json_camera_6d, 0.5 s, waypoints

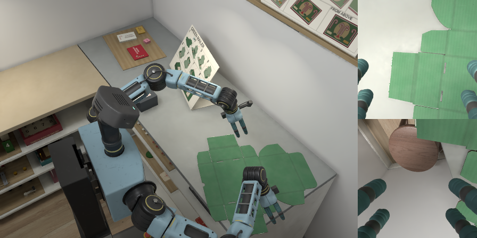R 379 369 1400, 46 73 50, -14 -49 86, 63, tips 19 -39 131, 19 40 131, -19 40 131, -19 -40 131. L 262 17 1581, 33 45 83, 26 80 -54, 101, tips 19 59 131, 19 -58 131, -19 -58 131, -19 58 131. Base. Camera 1394, -2 -68 -73
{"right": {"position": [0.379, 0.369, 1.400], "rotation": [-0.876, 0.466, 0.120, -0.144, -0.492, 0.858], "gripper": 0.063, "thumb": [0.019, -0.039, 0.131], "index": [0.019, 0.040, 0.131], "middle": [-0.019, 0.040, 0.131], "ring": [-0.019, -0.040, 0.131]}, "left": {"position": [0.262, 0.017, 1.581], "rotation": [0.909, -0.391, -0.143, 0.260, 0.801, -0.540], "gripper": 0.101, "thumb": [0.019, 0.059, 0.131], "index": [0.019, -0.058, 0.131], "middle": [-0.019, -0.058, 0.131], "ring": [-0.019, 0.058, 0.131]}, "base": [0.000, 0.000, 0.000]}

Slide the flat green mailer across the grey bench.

{"right": {"position": [0.397, 0.392, 1.426], "rotation": [-0.872, 0.473, 0.126, -0.141, -0.489, 0.861], "gripper": 0.064, "thumb": [0.019, -0.040, 0.130], "index": [0.019, 0.040, 0.131], "middle": [-0.019, 0.040, 0.131], "ring": [-0.019, -0.040, 0.131]}, "left": {"position": [0.311, 0.033, 1.732], "rotation": [0.846, -0.366, -0.387, 0.173, 0.876, -0.450], "gripper": 0.102, "thumb": [0.019, 0.059, 0.131], "index": [0.019, -0.059, 0.131], "middle": [-0.019, -0.059, 0.131], "ring": [-0.019, 0.059, 0.131]}, "base": [0.000, 0.000, 0.000]}
